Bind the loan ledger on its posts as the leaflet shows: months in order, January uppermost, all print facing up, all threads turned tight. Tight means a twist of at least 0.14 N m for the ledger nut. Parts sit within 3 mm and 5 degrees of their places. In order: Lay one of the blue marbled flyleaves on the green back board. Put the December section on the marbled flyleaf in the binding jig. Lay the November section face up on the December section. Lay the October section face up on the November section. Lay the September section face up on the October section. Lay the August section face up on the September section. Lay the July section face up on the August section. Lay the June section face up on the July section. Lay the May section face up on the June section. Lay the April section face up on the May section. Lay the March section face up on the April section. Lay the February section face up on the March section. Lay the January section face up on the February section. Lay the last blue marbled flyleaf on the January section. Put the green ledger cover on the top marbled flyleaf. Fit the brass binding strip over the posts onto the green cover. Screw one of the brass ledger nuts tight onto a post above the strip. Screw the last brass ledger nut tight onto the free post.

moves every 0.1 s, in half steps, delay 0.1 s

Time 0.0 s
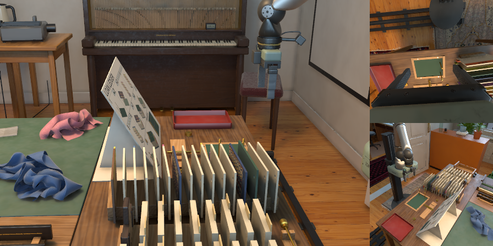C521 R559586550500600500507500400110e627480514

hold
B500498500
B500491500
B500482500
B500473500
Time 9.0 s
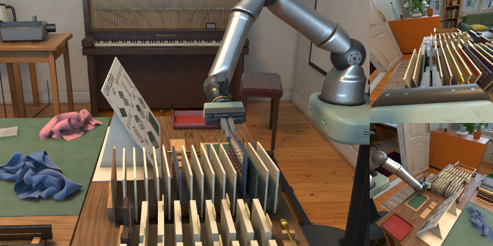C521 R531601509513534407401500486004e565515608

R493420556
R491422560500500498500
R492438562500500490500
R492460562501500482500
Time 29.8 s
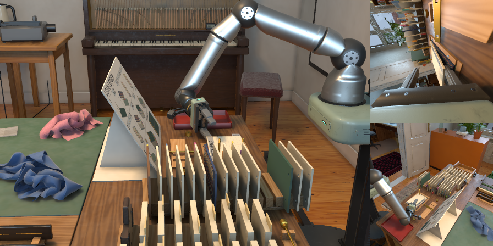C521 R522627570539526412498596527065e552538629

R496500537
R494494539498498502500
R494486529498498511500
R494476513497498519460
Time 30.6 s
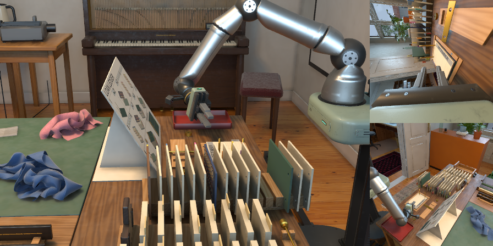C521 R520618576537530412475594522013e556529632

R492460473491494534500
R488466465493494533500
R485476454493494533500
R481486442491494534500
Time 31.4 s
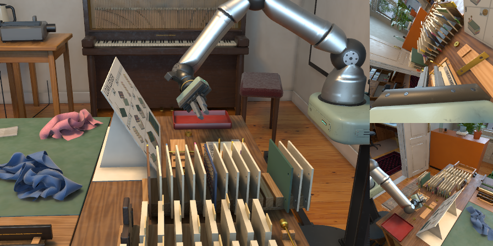C521 R513607554528536411430571506013e559523625

R479492432491494534500
R479494432493494533500
R479494432493496533500
R480498436491496534500
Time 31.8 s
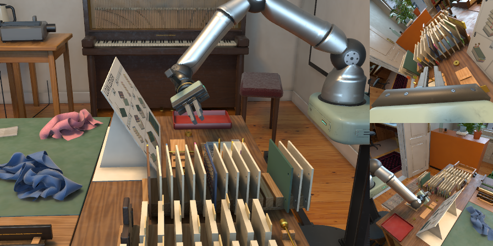C521 R508606539522537410413550499013e557525620

R480502438491494534500
R480508440493494533500
R483512442493494533500
R483514446491496534500
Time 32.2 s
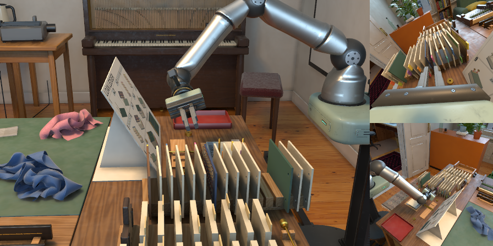C521 R504607525517537409404525492013e555530615

R484514448491496532500
R485512458494496525500
R489508469497498517500
R496504485498500511500
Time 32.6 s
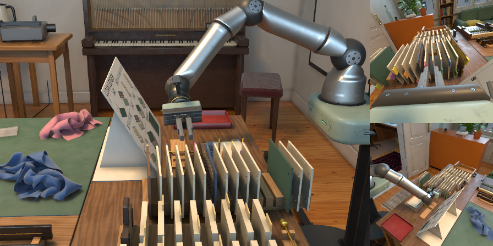C521 R501610515513535407401504488013e552536611

R499500494
hold
R500500500
hold
R499502496
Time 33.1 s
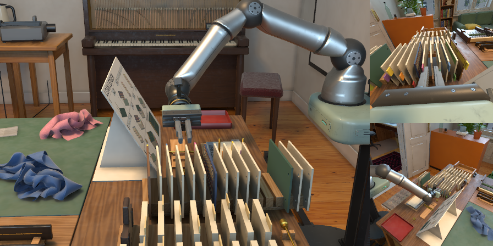C521 R500610513511534407401500488013e552536611

R500504490
R501508480
R504512471
R505514465
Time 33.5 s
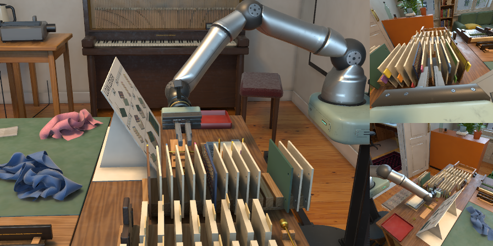C521 R501612510512534407401500488013e552537609

R503514465
R504512471
R502508477
R502504488
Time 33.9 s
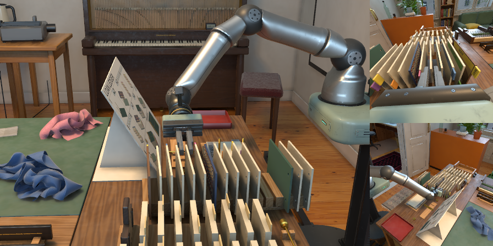C521 R502614503512534407401501488013e551541605

R501502496
hold
R500500500500498500487
hold
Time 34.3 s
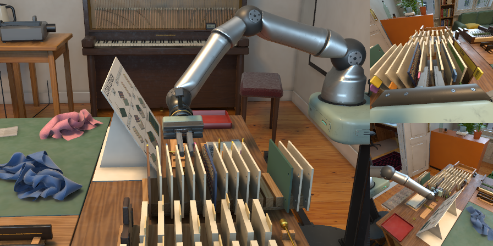C521 R502615502512534407401500487004e551542604

R500500500500500500500
R500500500
R500498500
R500490500
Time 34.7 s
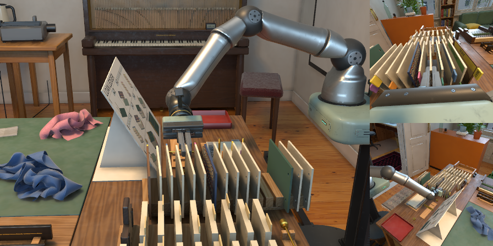C521 R502615502512534407401500487004e551542604

R500476500
R499456506
R499440516
R497426533
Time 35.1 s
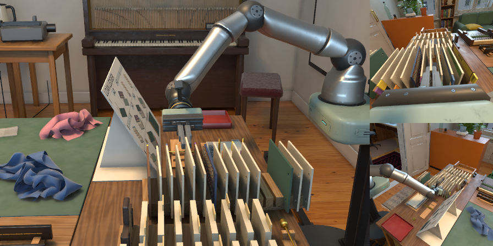C521 R501608503512534407401500487004e552538604

R493420548
R493418556
R495422559500500498500
R500438563500500490500
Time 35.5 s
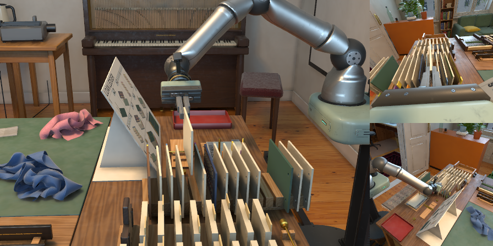C521 R500590514512535407401501488004e558525611

R504458564501500482500
R511482567502500473500
R515500570501500467500
R515506572502500463500
